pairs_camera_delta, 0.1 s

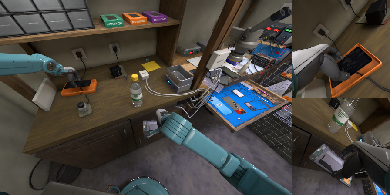R 68 137 498, 0 66 75, -4 -75 66, 57, tips 14 9 124, 21 80 126, 4 83 125. L -465 -102 654, 0 66 75, 21 73 -65, 54, tips 14 -12 125, 21 -79 126, 4 -83 126. Base. Camera 584, 0 -66 -75

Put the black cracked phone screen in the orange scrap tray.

R: position x=+0 y=+0 z=-1 rotation rx=+0.0 ry=-0.1 rz=+0.0 grip=-15 thumb thumb_x=+2 thumb_y=+17 thumb_z=-1 index index_x=+0 index_y=-8 index_z=-1 middle middle_x=+0 middle_y=-8 middle_z=-2 | L: position x=-1 y=-2 z=+3 rotation rx=+0.5 ry=-0.1 rz=-0.1 grip=-15 thumb thumb_x=+2 thumb_y=-17 thumb_z=-2 index index_x=+0 index_y=+10 index_z=-1 middle middle_x=+0 middle_y=+7 middle_z=-1 | base forward=+0 left=+0 turn_left=+0.0
